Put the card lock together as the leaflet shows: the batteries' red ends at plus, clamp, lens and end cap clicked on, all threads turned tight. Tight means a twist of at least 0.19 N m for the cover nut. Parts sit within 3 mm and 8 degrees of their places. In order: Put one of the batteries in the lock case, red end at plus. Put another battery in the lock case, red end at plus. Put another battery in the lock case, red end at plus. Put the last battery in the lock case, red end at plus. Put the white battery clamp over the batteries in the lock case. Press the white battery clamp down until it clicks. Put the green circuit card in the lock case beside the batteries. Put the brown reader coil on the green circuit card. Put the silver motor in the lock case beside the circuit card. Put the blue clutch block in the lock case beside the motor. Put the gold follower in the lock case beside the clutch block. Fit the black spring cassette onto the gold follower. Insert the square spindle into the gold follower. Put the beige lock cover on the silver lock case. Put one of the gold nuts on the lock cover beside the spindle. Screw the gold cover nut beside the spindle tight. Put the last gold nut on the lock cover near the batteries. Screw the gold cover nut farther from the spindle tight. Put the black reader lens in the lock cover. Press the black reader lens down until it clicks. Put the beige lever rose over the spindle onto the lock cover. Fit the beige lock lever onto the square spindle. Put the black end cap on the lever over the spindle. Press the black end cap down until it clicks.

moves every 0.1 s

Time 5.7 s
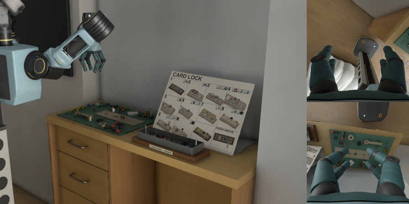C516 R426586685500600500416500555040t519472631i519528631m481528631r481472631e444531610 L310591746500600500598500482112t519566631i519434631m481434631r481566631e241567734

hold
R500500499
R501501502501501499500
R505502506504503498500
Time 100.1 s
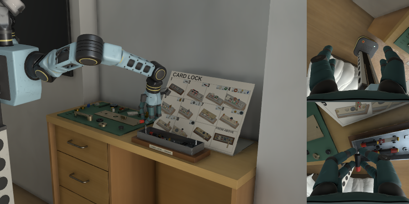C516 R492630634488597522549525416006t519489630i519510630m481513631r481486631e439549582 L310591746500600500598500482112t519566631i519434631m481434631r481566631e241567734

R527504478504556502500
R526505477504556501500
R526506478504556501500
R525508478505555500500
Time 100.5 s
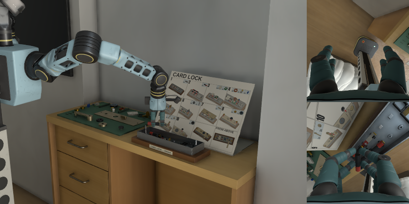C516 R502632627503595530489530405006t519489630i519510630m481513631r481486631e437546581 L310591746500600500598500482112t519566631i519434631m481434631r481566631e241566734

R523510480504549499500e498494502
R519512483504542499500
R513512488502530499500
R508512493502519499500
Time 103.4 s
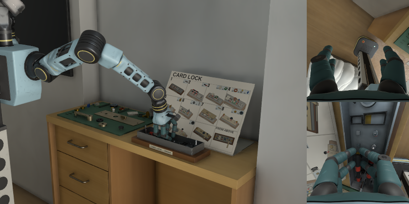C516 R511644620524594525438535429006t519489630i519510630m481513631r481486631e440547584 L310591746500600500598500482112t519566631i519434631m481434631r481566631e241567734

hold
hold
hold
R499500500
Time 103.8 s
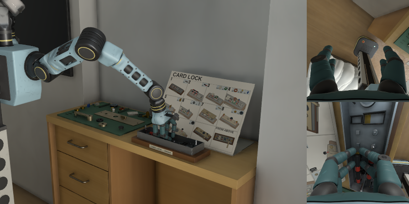C516 R510644620526594522438534429006t519489630i519510630m481512630r481486631e440545585 L310591746500600500598500482112t519566631i519434631m481434631r481566631e241567734

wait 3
Ri500501500r500502499
Rt500497501i500503501m500502500r500500499
Rt500495501i500506501m500504500r500498500
Ri500506501m500505501
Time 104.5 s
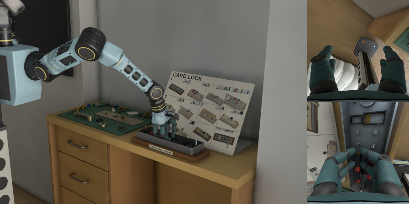C516 R510644620526594522438534429010t519486631i519512631m481512630r481485630e440545585 L310591746500600500598500482112t519566631i519434631m481434631r481566631e241567734

Rm500505501r500498501
Rm500506501r500497501
R498498499m500507502
R498494498t500499500r500497501
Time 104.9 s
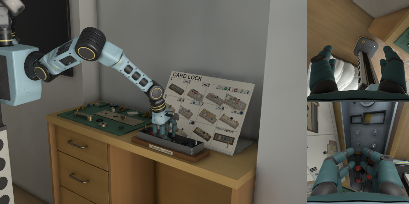C516 R510644620526594522438534429017t519484631i519517631m481513630r481485631e440545585 L310591746500600500598500482112t519566631i519434631m481434631r481566631e241567734

R496487496m500507502r500496501
R493478494m500507502
R493477494r500499500
R494483496m500499500r500501500
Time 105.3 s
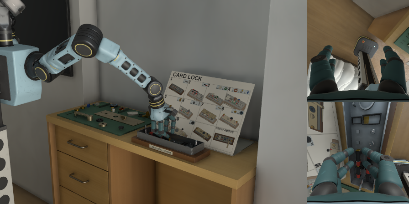C516 R509639619527594522438535429017t519483631i519517631m481520632r481482631e437541584 L310591746500600500598500482112t519566631i519434631m481434631r481566631e241567734

Rm500497499
hold
R499499499
hold
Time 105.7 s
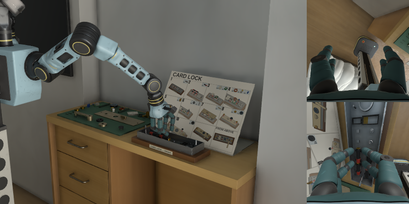C516 R508637618526594522438534429018t519483631i519517631m481518631r481483631e435540584 L310591746500600500598500482112t519566631i519434631m481434631r481566631e241567734

Rm500499500
hold
hold
Re498508491
Re495516483
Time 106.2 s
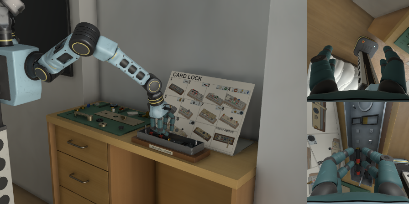C516 R508637618526594522438534429018t519483631i519517631m481517631r481483631e435540583 L310591746500600500598500482112t519566631i519434631m481434631r481566631e241567734

Re493524477
Re492527477
Re492529478
Re493531480
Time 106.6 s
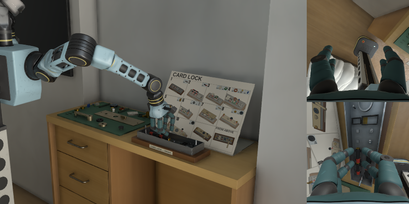C516 R508637618526594523438534429018t519483631i519517631m481517631r481483631e433549576 L310591746500600500598500482112t519566631i519434631m481434631r481566631e241567734

Re493534481
Re493535483
Re494535486
Re494536488
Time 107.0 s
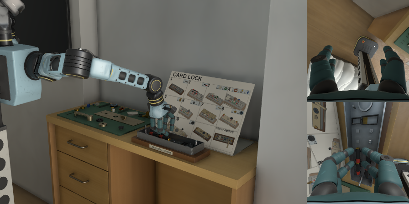C516 R508637618526594523438535429018t519483631i519517631m481517631r481483631e431560570 L310591746500600500598500482112t519566631i519434631m481434631r481566631e241566734

Re494537490
Re494536492
Re496529495
hold
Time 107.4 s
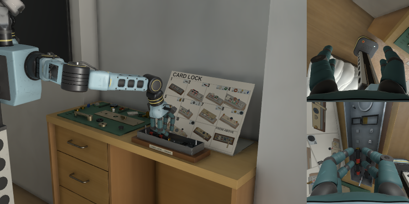C516 R508637618527594523438535429018t519483631i519517631m481517631r481483631e429571567 L310591746500600500598500482112t519566631i519434631m481434631r481566631e241567734

hold
hold
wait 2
R495490511499497500500t500489500i500511500m500511500r500490500
R490482525498494501500t500485500i500515500m500515500r500485500
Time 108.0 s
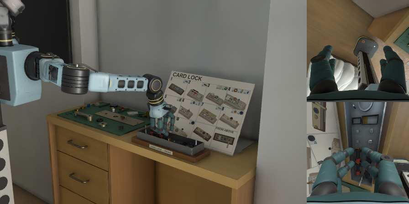C516 R508636619526594523439534429021t519482631i519518631m481518631r481482631e429573567 L310591746500600500598500482112t519566631i519434631m481434631r481566631e241567734

R483477545497489503500m500514500
R477479561496485504500e524500517
R473484573495482505500e532502525
R471488578494481505500t500499500
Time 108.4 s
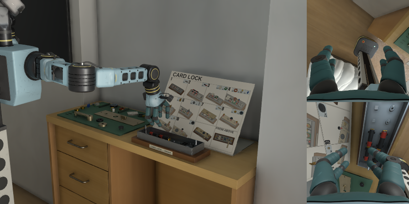C516 R501630636520596522449529419047t519469631i519531631m481531631r481469631e435572572 L310591746500600500598500482112t519566631i519434631m481434631r481566631e241566734

R470492579494481505500
R470494579494481505500
R470496579494481504500
R470498579494481504500
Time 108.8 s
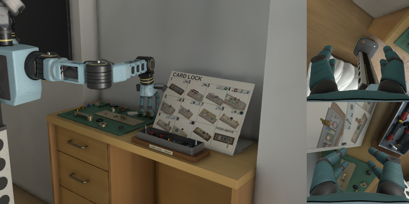C516 R492628662510598517466520408048t519468631i519532631m481532631r481468631e448573586 L310591746500600500598500482112t519566631i519434631m481434631r481566631e241566734

R469500579494481503500
R469502579494481503500
R469504579493481502500e524503577
R469507579493481502500e516503580
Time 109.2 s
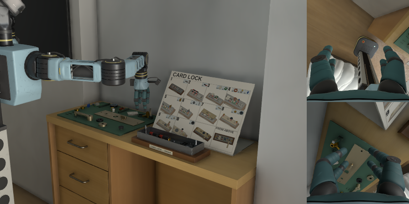C516 R482628688503599511486511402048t519468631i519532631m481532631r481468631e458574608 L310591746500600500598500482112t519566631i519434631m481434631r481566631e241566734

R470509578493481501500e508503583
R471513576494482501500e500503584
R474517567494484500500
R478519556496487500500
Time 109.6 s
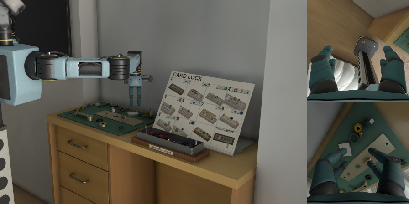C516 R472632713500600502507502400048t519468631i519532631m481532631r481468631e459575636 L310591746500600500598500482112t519566631i519434631m481434631r481566631e241566734

R485519537498491499500
R491517521499495499500
R497513508
R499509502
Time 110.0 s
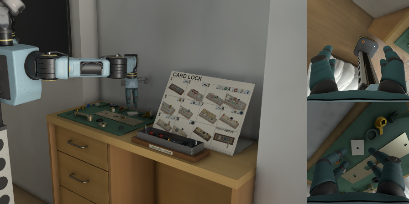C516 R468638723500600499515499401048t519468631i519532631m481532631r481468631e456577647 L310591746500600500598500482112t519566631i519434631m481434631r481566631e241567734

hold
R500503499
hold
hold
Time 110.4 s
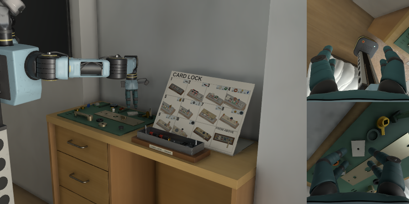C516 R468640723500600500515500401048t519468631i519532631m481532631r481468631e456578648 L310591746500600500598500482112t519566631i519434631m481434631r481566631e241566734

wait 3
R500500498
R501500498
hold
hold
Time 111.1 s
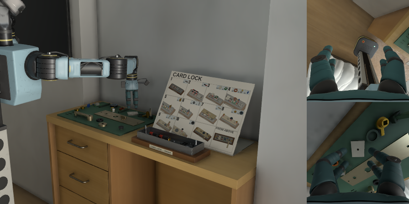C516 R468640723500600500515500401048t519468631i519532631m481532631r481468631e456578647 L310591746500600500598500482112t519566631i519434631m481434631r481566631e241566734

hold
R499508499500499500500
R498516499
R498521499501498500500
R498520499
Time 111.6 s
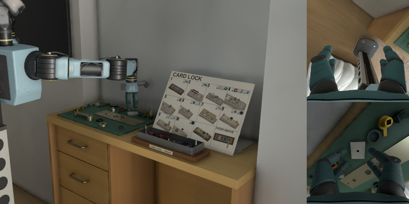C516 R468644723500600500516500401048t519468631i519532631m481532631r481468631e456579647 L310591746500600500598500482112t519566631i519434631m481434631r481566631e241566734

R498517499
R498513498
R499509499
hold
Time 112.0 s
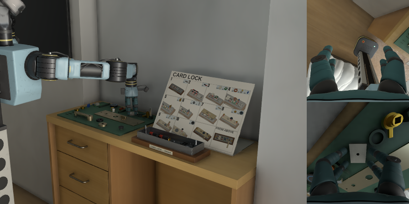C516 R468649723500600500517500401048t519468631i519532631m481532631r481468631e456581647 L310591746500600500598500482112t519566631i519434631m481434631r481566631e241566734

R500503499
hold
hold
Rt500505500i500495500m500495500r500505500
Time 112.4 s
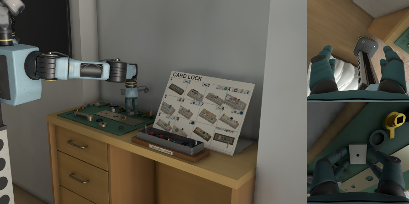C516 R468650723500600500516500401047t519468631i519531631m481532631r481468631e456582647 L310591746500600500598500482112t519566631i519434631m481434631r481566631e241566734

hold
Rt500505500i500495500m500495500r500505500
Rt500505500i500494500m500495500r500506500
Rt500504500m500495500
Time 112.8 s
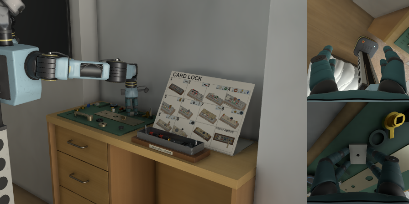C516 R468650723500600500516500401038t519474631i519528632m481528631r481474632e456582648 L310591746500600500598500482112t519566631i519434631m481434631r481566631e241566734

Rt500501500i500499500m500497500r500501500
Rt500503499i500493498m500495499r500505498
hold
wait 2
R500497499
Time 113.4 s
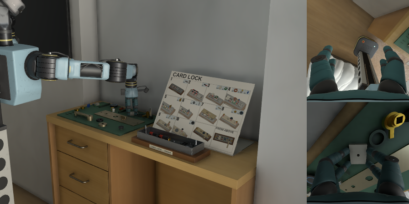C516 R468650722500600500517500401036t519474631i519527631m481527631r481474631e456582648 L310591746500600500598500482112t519566631i519434631m481434631r481566631e241566734

R500495499
R500491499
R499488499
R499485499
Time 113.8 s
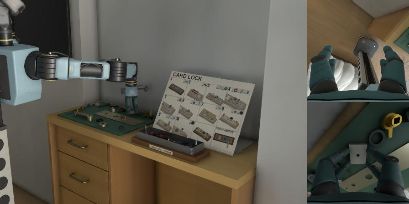C516 R468648723500600500517500401036t519474631i519527631m481527631r481474631e456581647 L310591746500600500598500482112t519566631i519434631m481434631r481566631e241566734

R500484499
R500486499
R500491499
R499495499
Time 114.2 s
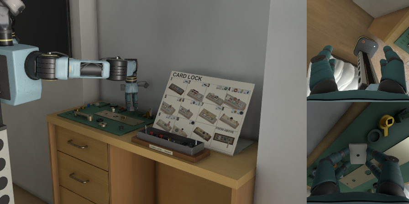C516 R468643723500600501516501401036t519474631i519527631m481527631r481474631e456579647 L310591746500600500598500482112t519566631i519434631m481434631r481566631e241566734

hold
R499499499500500501500
R500499499
hold
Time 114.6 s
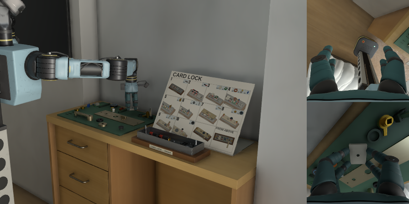C516 R468643723500600501516501401036t519474631i519527631m481527631r481474631e456579647 L310591746500600500598500482112t519566631i519434631m481434631r481566631e241566734

hold
R502488491500498500500
R505477480500496499500
R511470461500493499500
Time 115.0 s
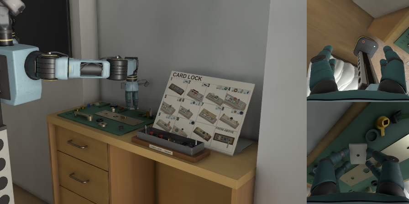C516 R468640721500600500518501402036t519474631i519527631m481527631r481474631e457578644 L310591746500600500598500482112t519566631i519434631m481434631r481566631e241566734

R516470445500490500500
R520475432500487500500
R522480426499485500500
R523486424499485500500
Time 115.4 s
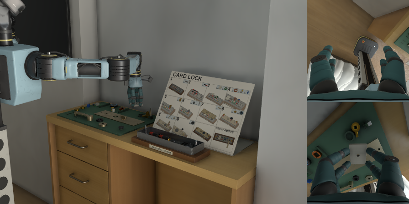C516 R474631701501600501531501405036t519474631i519527631m481527631r481474631e460575625 L310591746500600500598500482112t519566631i519434631m481434631r481566631e241567734

R522490423499485500500
R522493423499485501500
R522495422499485500500
R523497422499485500500
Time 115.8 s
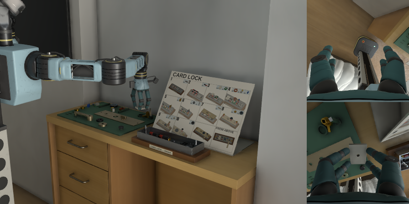C516 R482629677501600501546501411036t519474631i519527631m481527631r481474631e457574604 L310591746500600500598500482112t519566631i519434631m481434631r481566631e241566734

R523499422499485500500
R522501422499484500500
R522503423499484500500e473498456
R522506423499485500500e473499461
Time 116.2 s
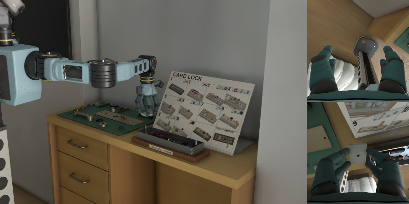C516 R490629652501600501561501421036t519474631i519527631m481527631r481474631e448572587 L310591746500600500598500482112t519566631i519434631m481434631r481566631e241566734

R521509425499485500500e474501466
R519513433499487500500e478501474
R516515444500489500500
R511516462500493499500
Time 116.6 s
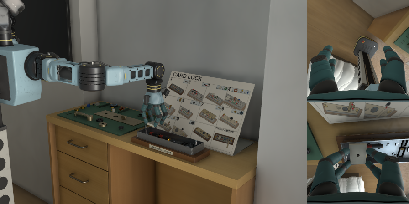C516 R497633630500600501573501431036t519474631i519527631m481527631r481474631e441573577 L310591746500600500598500482112t519566631i519434631m481434631r481566631e241566734

R506514477500496499500
R502511490499498499500
R500508496
R499505498
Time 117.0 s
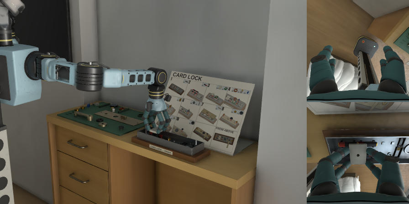C516 R499637624501600501575500434036t519474631i519527631m481527631r481474631e439573576 L310591746500600500598500482112t519566631i519434631m481434631r481566631e241566734

R499503499
R499502500
R499501500
hold
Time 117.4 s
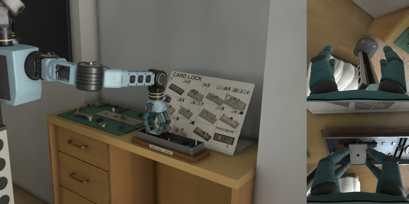C516 R499638624501600501575500434036t519474631i519527631m481527631r481474631e439573576 L310591746500600500598500482112t519566631i519434631m481434631r481566631e241566734

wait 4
R498499500
hold
hold
hold
R499501500
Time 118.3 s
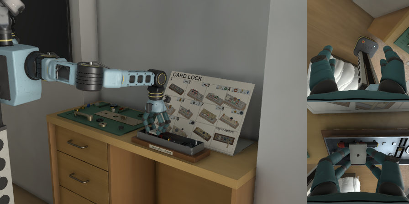C516 R498638624501600501575500434036t519474631i519527631m481527631r481474631e439573576 L310591746500600500598500482112t519566631i519434631m481434631r481566631e241566734

R498503500500500501500
R498504500
R499503500
R499503500
